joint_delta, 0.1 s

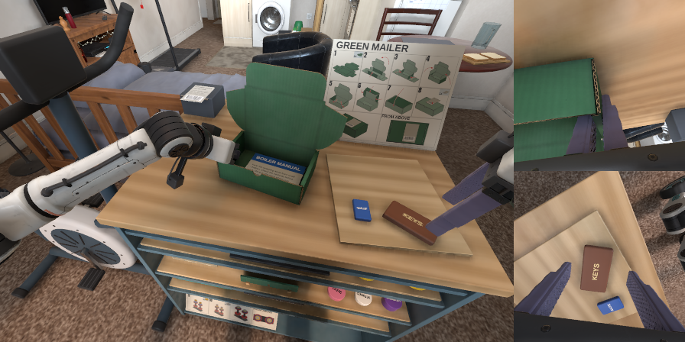R joints 92 71 -81 112 96 -90 -8, 434 -313 86, 11 13 -98, -76 65 0, 86. L joints 56 36 -59 102 38 -66 38, 629 115 31, 68 -25 -69, 34 94 0, 9. Torso joints 278. Base. Head 5 44. Camera 151 7 431, 72 6 -69, 9 -100 0

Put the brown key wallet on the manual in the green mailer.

R498509501500501498494500 L499499499497499500501499 B500500500
